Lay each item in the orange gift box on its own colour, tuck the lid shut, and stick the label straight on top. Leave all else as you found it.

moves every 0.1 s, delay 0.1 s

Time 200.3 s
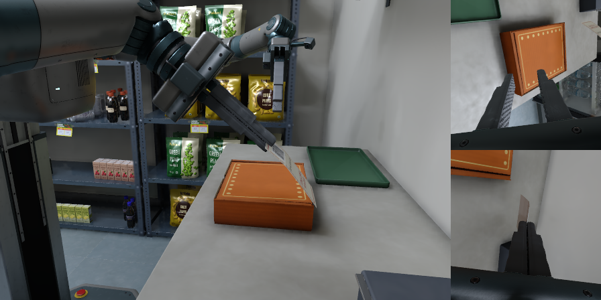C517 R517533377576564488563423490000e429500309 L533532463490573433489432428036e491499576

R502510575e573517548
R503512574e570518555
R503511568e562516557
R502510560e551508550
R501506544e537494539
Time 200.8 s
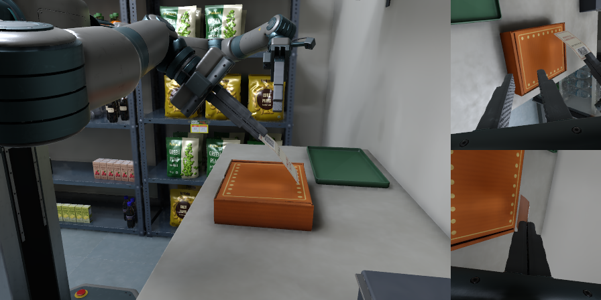C517 R519538408576564488564423490000e458506333 L534532463490573433489432428036e491499576

R500504529e524486524
R500501514e512486512
R499501505
hold
hold
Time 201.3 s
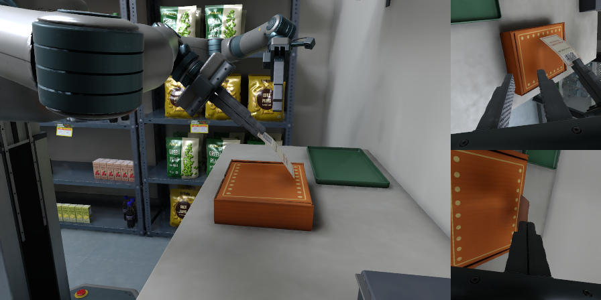C517 R519539416576564488564423490000e465502340 L533532463490573433489432428036e491499576

L499499500
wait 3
R499499499
hold
hold
R498499499
hold
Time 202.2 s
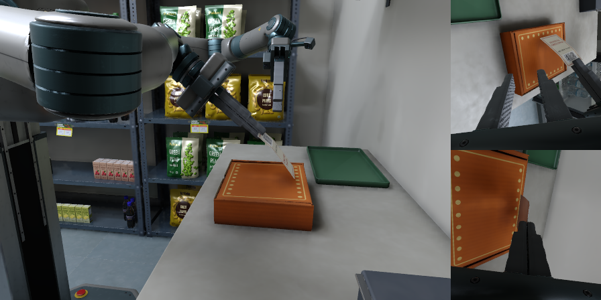C517 R519539415576564488564424490000e464502339 L534532464490573432489432428036e491499577

hold
R499502500
R499505500
R498511501
R497514501
R493516501
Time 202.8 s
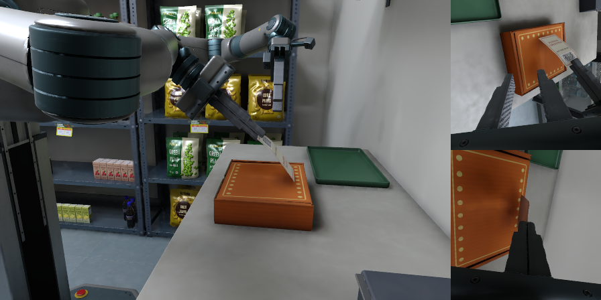C517 R519542415576564488564424490000e464504339 L534532464490573432489432428036e491499577

R490517501
R487517502
R487517502e500504501
R488519502e502497502
R490519501e501499501
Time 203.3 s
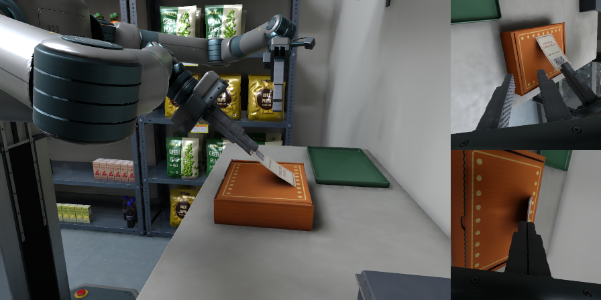C517 R515550416576564488564423490000e464508340 L533532464490573433489432428036e491499577

R492520501
R494520500
R496516500
R498512500
hold
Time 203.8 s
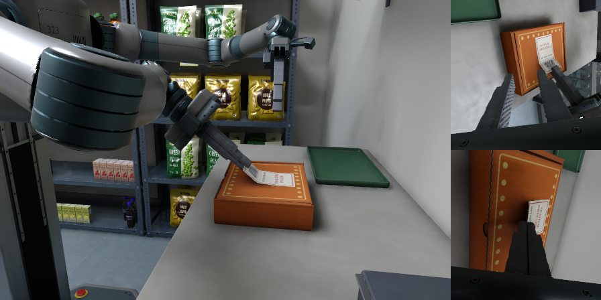C517 R512558417576564488564423490000e463512340 L534532464490573432489432428036e491499577

R499502500
hold
hold
R499501500500500500513
hold
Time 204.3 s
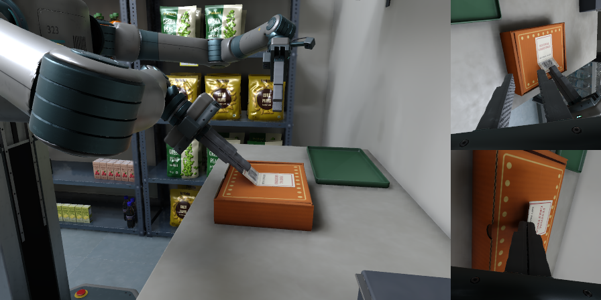C517 R512559417576564488563423490000e463512340 L533532464490573432489432428036e491499576

hold
hold
R498498500
R496497500
R492494501500500501500
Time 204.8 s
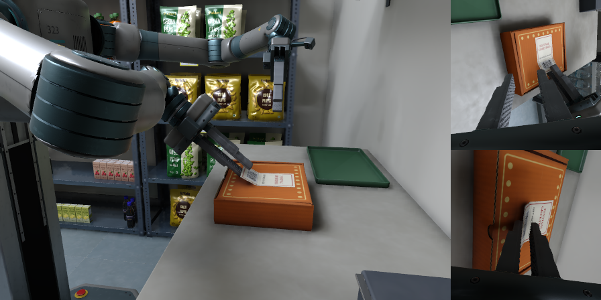C517 R512559417576564488563423490013e463512340 L534532464490573432489432428036e491499576

R488490502e504491501
R489486502501500507500e507472500
R493485500502500517500e506458497
R503487498504500528500e501455491
R513493497505501536500e500464492
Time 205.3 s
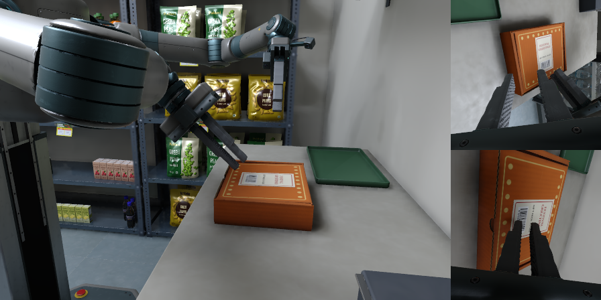C517 R509555417564576489576436489013e465501339 L533532464490573432489432428036e491499577

R522499496507501540500e503473500
R526504497508500540500
R525505498508500536500
R520504498506500528500
R513502498504500520500
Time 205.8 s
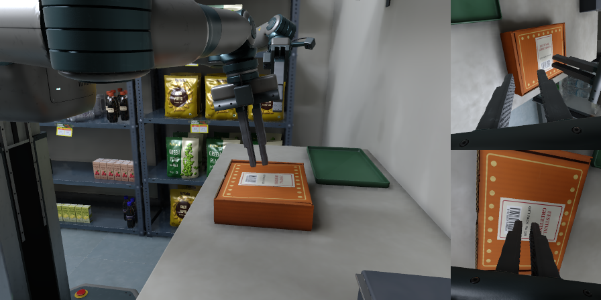C517 R520556415512599498598488485013e469493344 L534532464490573433489432428036e491499577

hold
hold
hold
hold
R499500500
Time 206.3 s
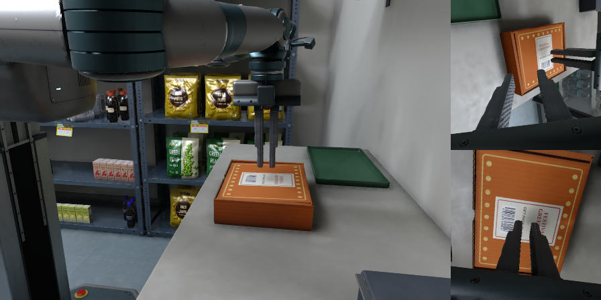C517 R522556415503600500599497485013e470493346 L533532464490573432489432428036e491499577

hold
hold
hold
R499500500
hold
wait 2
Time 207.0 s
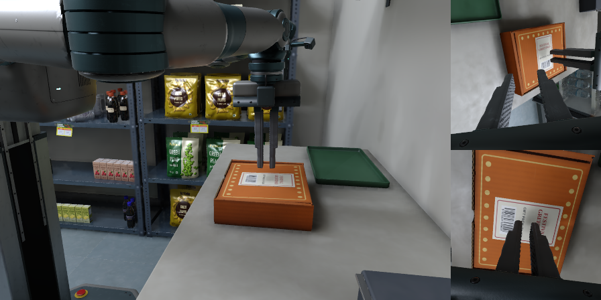C517 R522557415503600499599497485013e470493346 L534532464490573432489432428036e491499577

R499503500500500500515
R499507500
R499513500
R499516500
R499516500
R499512499
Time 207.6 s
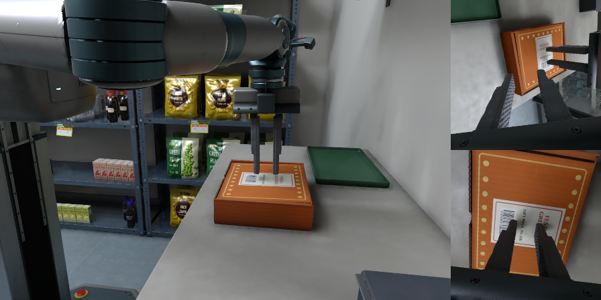C517 R522562415503600499599497485028e470496346 L534532464490573432489432428036e491499577

R499508499
hold
hold
R499501500
R499493500
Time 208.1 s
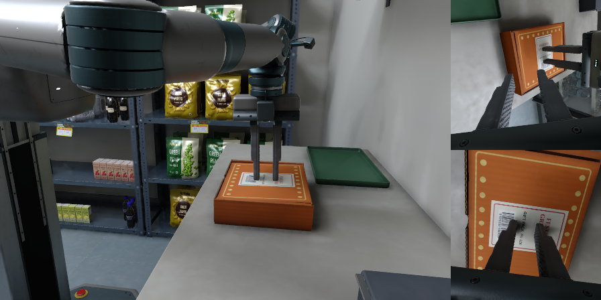C517 R522564415503600500599497485028e470497346 L533532464490573432489432428036e491499577

R499485500
R499480500
R498481499
R498488499
hold
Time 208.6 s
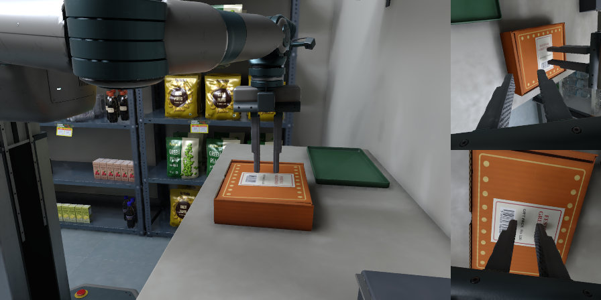C517 R522558415503600499599497485028e470494346 L533532464490573432489432428036e491499577

hold
hold
hold
hold
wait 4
R495496496500500500540 L499499500500500500540
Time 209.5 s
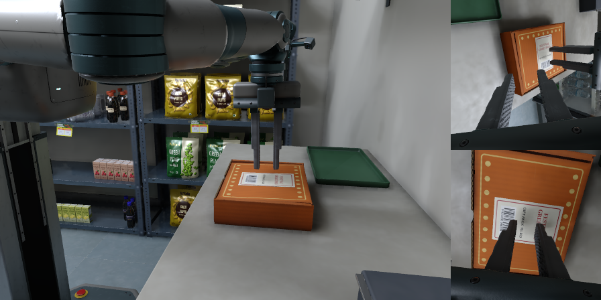C517 R522557415503600499599497485028e470494346 L534532464490573432489432428036e491499577

R490493491500500500540 L499499500500500500540
R481487482500500500540 L498499500500500500529
R473482473500500500519
R465476465
R460473460
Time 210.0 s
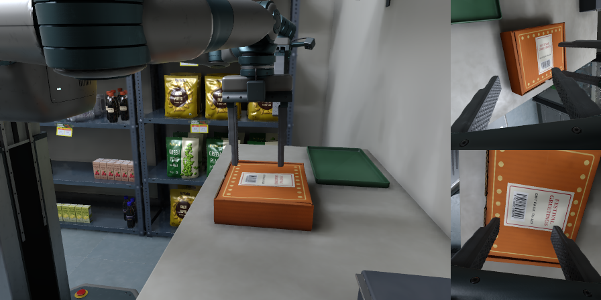C517 R513552407504600499599496485080e464491337 L533532464490573432489432428079e491499577

R457471458 L499499499
R456471458
R460473461
R464476465
R473482474e473489480
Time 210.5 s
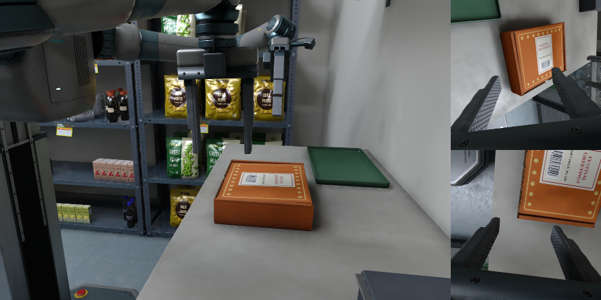C517 R496540389504600500599496485080e446486320 L533532463490573432489432428079e491499577

R482488483
R490494492
hold
hold
hold
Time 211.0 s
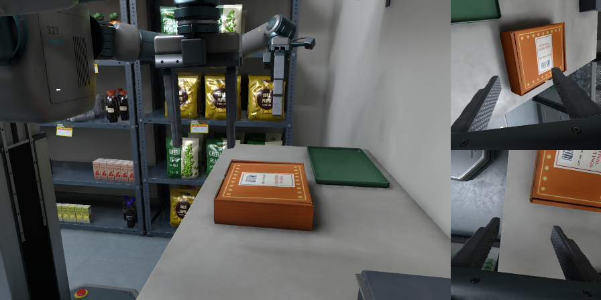C517 R491537384503600499599497485080e441483316 L534532463490573432489432428079e491499576

hold
hold
hold
hold
hold
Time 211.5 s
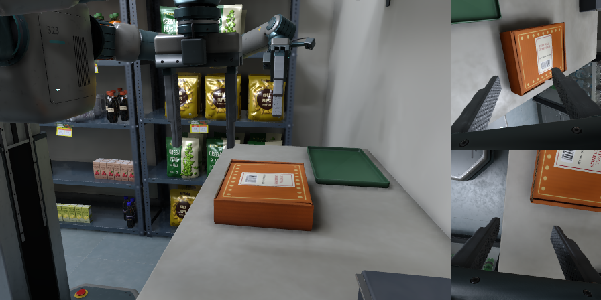C517 R491537384503600499599497485080e441483316 L533532463490573433489432428079e491499576

hold
hold
hold
hold
hold
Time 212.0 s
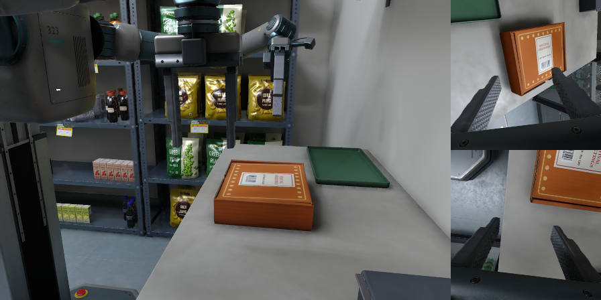C517 R491537384503600499599497485080e441483316 L533532463490573432489432428079e491499576

done
